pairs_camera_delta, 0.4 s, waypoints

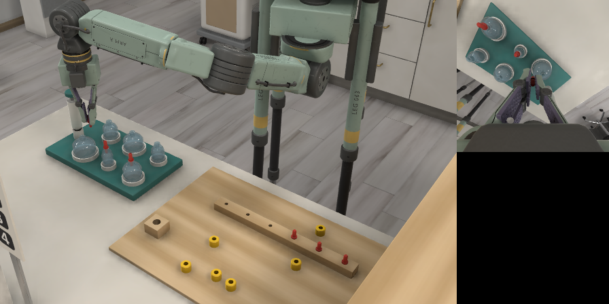R -338 -90 1382, 1 81 58, -100 5 -5, 7. Camera 883, 0 -81 -58

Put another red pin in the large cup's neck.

position x=-28 y=+14 z=+22 rotation rx=-0.3 ry=-0.2 rz=+0.6 grip=-2
